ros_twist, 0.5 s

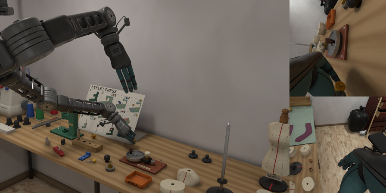R 578 13 526, 25 40 -88, 28 -90 -33, 96, tips 15 -12 123, 21 106 124, 4 106 125, -13 107 122. L 624 534 41, 62 19 -76, -29 96 0, 9, tips 15 -29 124, 16 -63 125, 6 -44 67, -10 -41 58. Base. Camera 543 -1082 784, 8 96 -28, 100 -8 3

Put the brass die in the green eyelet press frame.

right_twist: {linear: {x: 0.000, y: 0.000, z: 0.000}, angular: {x: 0.00, y: 0.00, z: 0.00}}
right_gripper: {position: 0.096}
right_thumb: {thumb_x: 0.000, thumb_y: 0.000, thumb_z: 0.000}
right_index: {index_x: 0.000, index_y: 0.000, index_z: 0.000}
right_middle: {middle_x: 0.000, middle_y: 0.000, middle_z: 0.000}
right_ring: {ring_x: 0.000, ring_y: 0.000, ring_z: 0.000}
left_twist: {linear: {x: -0.035, y: -0.006, z: 0.022}, angular: {x: -0.08, y: 0.05, z: 0.12}}
left_gripper: {position: 0.000}
left_thumb: {thumb_x: 0.000, thumb_y: 0.000, thumb_z: 0.000}
left_index: {index_x: 0.000, index_y: 0.000, index_z: 0.000}
left_middle: {middle_x: 0.000, middle_y: -0.002, middle_z: -0.006}
left_ring: {ring_x: 0.000, ring_y: -0.001, ring_z: -0.003}
cmd_vel: {linear: {x: 0.000, y: 0.000}, angular: {z: 0.000}}
